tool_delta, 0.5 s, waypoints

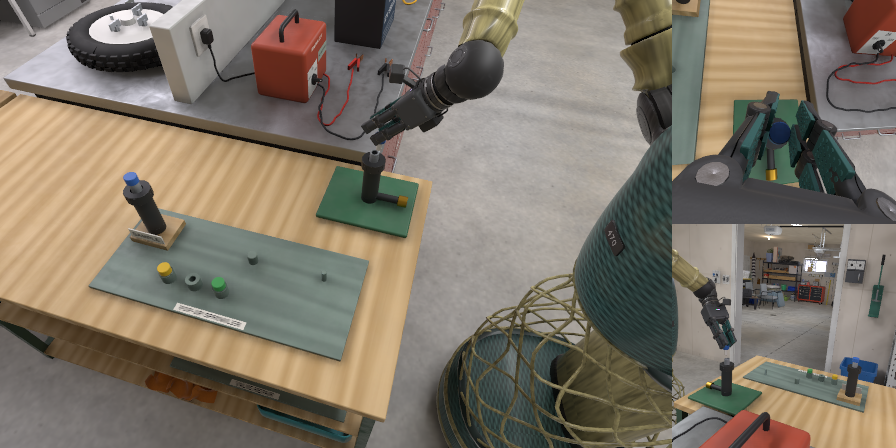R 96 505 664, -55 76 36, 56 1 83, 23. Camera 734, 1 78 63, 100 -2 0

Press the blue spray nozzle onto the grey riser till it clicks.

R492501520501500498478
